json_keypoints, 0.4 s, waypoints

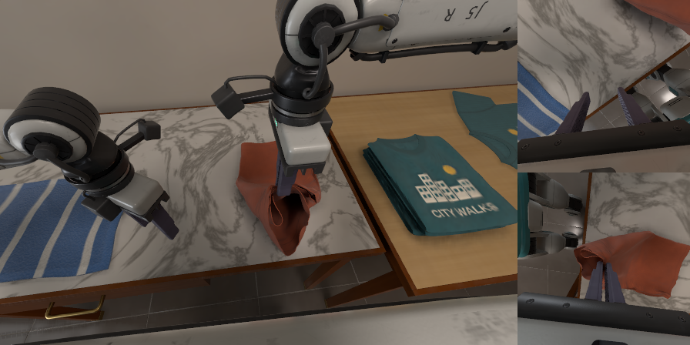R 351 -71 373, 0 0 -100, 100 4 0, 6. L 330 187 293, 0 0 -100, -47 -88 0, 60. Base. Head -5 52. Camera 145 -7 685, 61 -5 -79, -9 -100 0
{"right": {"points": [350.8, -71.7, 493.2, 337.9, -71.8, 373.2, 363.9, -70.6, 373.3]}, "left": {"points": [329.8, 187.1, 412.7, 311.1, 151.2, 292.9, 348.6, 222.1, 292.6]}, "base": [0.0, 0.0, 0.000], "head": [-0.089, 0.906]}

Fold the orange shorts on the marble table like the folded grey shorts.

{"right": {"points": [333.1, -71.1, 474.4, 318.7, -72.0, 354.6, 345.3, -71.1, 354.3]}, "left": {"points": [329.7, 187.1, 412.7, 311.1, 151.2, 292.9, 348.5, 222.1, 292.6]}, "base": [0.0, 0.0, 0.001], "head": [-0.090, 0.906]}
